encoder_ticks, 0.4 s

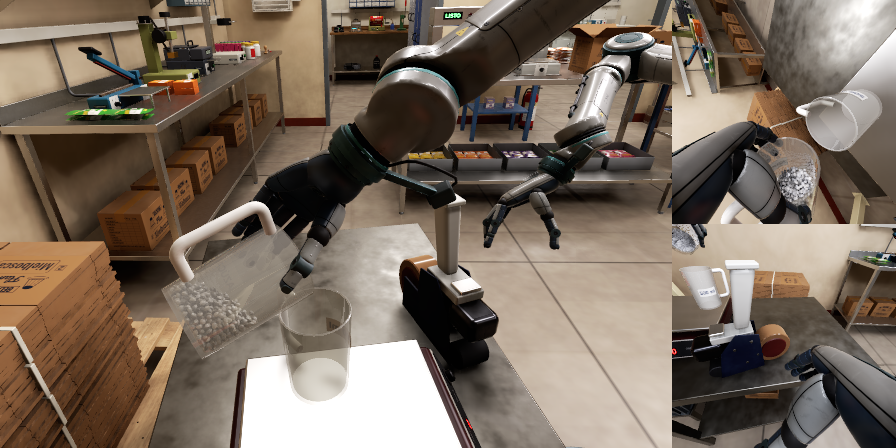R joints 98 39 66 131 37 51 -85, 380 77 867, -27 47 -84, 96 23 -18, 93, tips 15 -10 122, 21 103 119, 4 105 123, -13 105 119, -28 102 98. L joints 156 13 -31 100 15 -8 -90, 544 555 1022, 9 77 -62, -87 37 33, 81, tips 16 -3 123, 21 -102 118, 4 -97 123, -12 -93 120, -28 -96 101. Torso joints 772. Camera 284 800 1265, 52 -71 -48, -82 -58 -2
3166,2494,2803,3534,2466,2630,1085,93,15,-10,122,21,103,119,4,105,123,-13,105,119,-28,102,98,3821,2196,1692,3186,2213,1953,1025,81,16,-3,123,21,-102,118,4,-97,123,-12,-93,120,-28,-96,101,772

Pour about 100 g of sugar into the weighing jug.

3166,2495,2803,3534,2465,2630,1086,93,15,-10,122,21,103,119,4,105,123,-13,105,119,-28,101,98,3821,2192,1692,3188,2213,1955,1025,66,16,-45,114,21,-86,122,4,-80,123,-11,-93,120,-28,-96,102,772
